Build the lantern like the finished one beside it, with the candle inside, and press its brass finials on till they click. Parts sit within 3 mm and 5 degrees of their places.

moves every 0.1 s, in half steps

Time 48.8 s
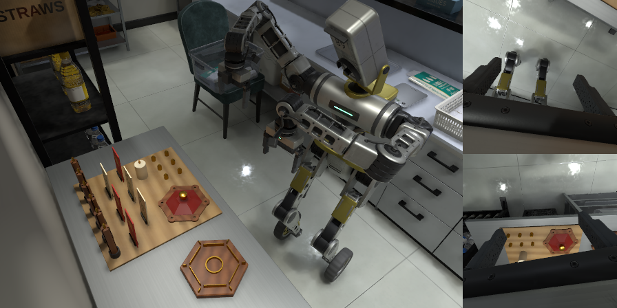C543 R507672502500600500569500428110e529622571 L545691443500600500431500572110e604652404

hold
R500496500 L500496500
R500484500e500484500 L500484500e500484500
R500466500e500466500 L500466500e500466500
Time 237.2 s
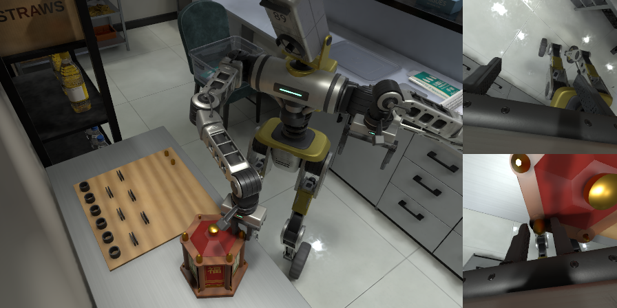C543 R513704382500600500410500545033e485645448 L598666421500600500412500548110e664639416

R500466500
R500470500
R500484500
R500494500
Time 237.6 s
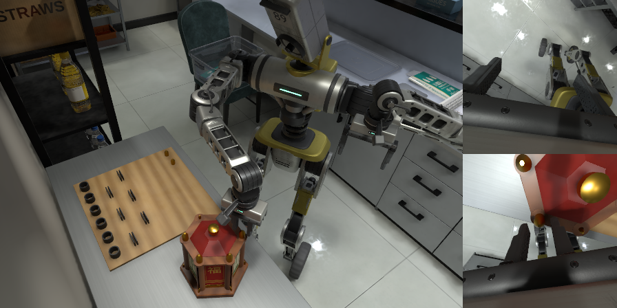C543 R513698382500600500410500545033e485642448 L598666421500600500412500548110e664639416

hold
hold
R500500500500500500467
hold
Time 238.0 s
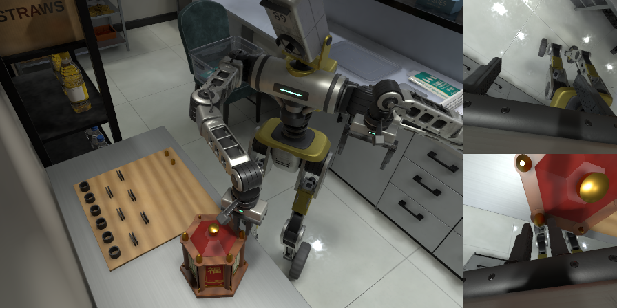C543 R513698382500600500410500545024e485642448 L598666421500600500412500548110e664639416

hold
hold
R500502500
R500510500
R500520500
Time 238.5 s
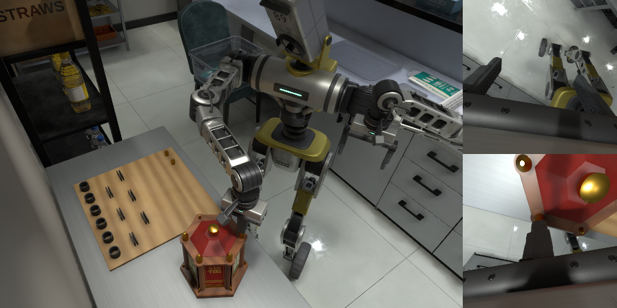C543 R514698382500600500410500545000e485642448 L598666421500600500412500548110e664639416

R500528500
R499536502
R497542500
R497546500
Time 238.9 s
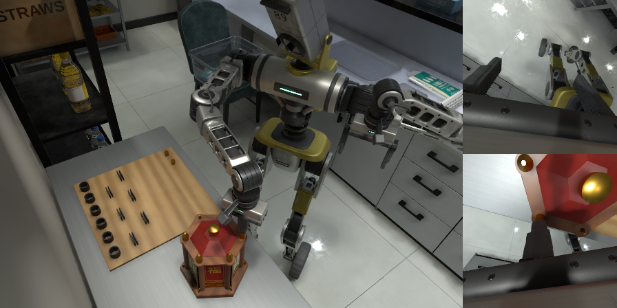C543 R514699381501600498411501545000e485642448 L598666422500600500412500548110e664639416

hold
hold
hold
hold
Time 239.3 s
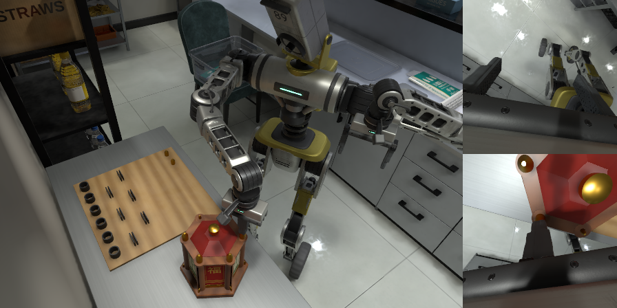C543 R514699381501600498411502545000e485642448 L598666422500600500412500548110e664639416

hold
R498532503
R498516503
R496488502
R494460508
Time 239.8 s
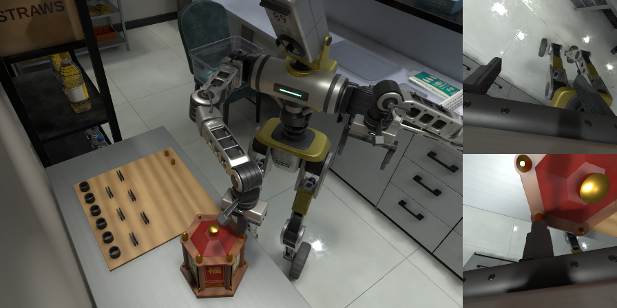C543 R513697382500600500410500545000e485642448 L598666421500600500412500548110e664639416

R480450530
R465464557
R450488577
R443502590
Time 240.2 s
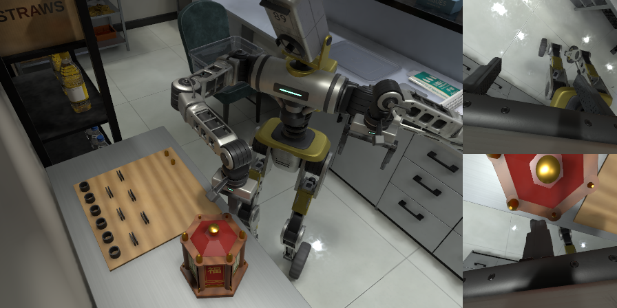C543 R505691395500600500410500545000e471637455 L598666421500600500412500548110e664639416

R440512597e403494573
R440518597e413498577
R438522596e422504582
R438526596500500500535
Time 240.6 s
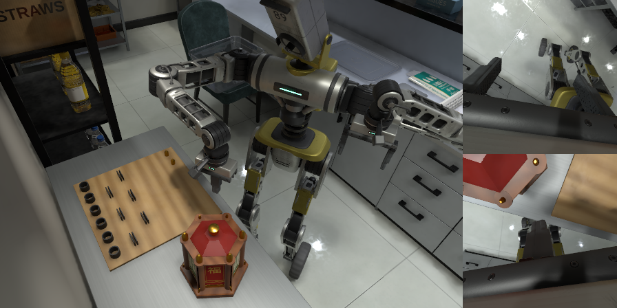C543 R493695416500600499410501545000e452637472 L598666421500600500412500548110e665639416

R441528596
R442530594
R442532594503500500500
R441532593
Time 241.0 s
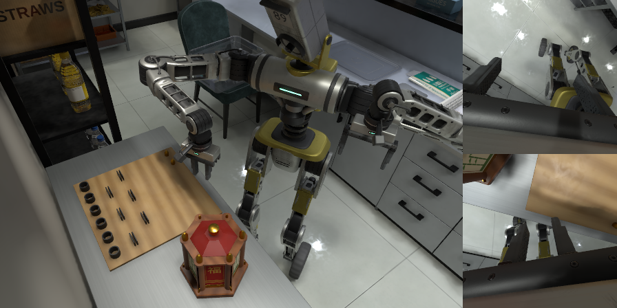C543 R481701437501600499411501545035e440640494 L598666421500600500412500548110e664639416

R441534593
R441534593
R444536593
R444538593
